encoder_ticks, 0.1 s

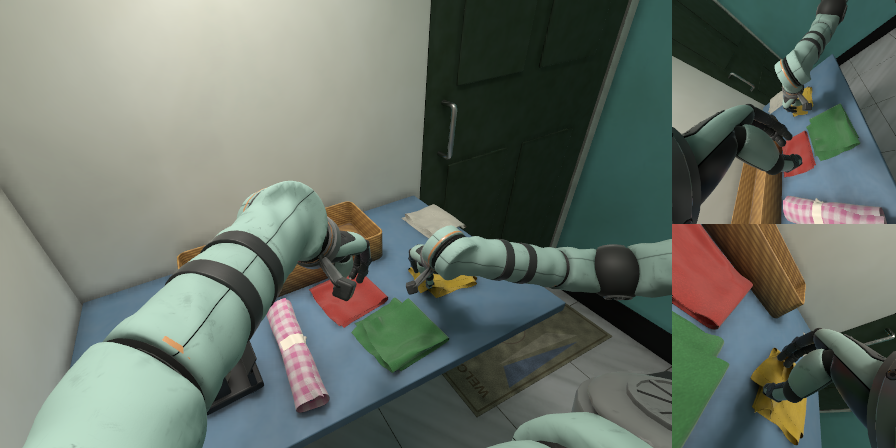R joints 62 0 -47 77 37 -124 104, 555 47 823, 9 -22 -97, 98 -14 12, 36, tips 13 15 104, 18 64 105, 3 63 105. L joints 83 105 -69 124 135 -53 -18, 439 274 1006, 10 -1 -99, -47 88 -5, 23, tips 12 -22 105, 18 -57 105, 4 -57 105. Torso joints 196. Base. Camera 88 427 1370, 77 -31 -56, -42 -91 -8
2758,2047,1519,2922,2464,632,3231,36,13,15,104,18,64,105,3,63,105,2997,3243,1264,3454,3578,1448,1841,23,12,-22,105,18,-57,105,4,-57,105,196,0,0,2048

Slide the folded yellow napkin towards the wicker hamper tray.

2751,2051,1508,2934,2448,634,3240,33,13,18,104,18,61,105,3,60,105,2997,3243,1264,3454,3578,1448,1841,23,12,-21,105,18,-57,105,4,-57,105,196,0,0,2048
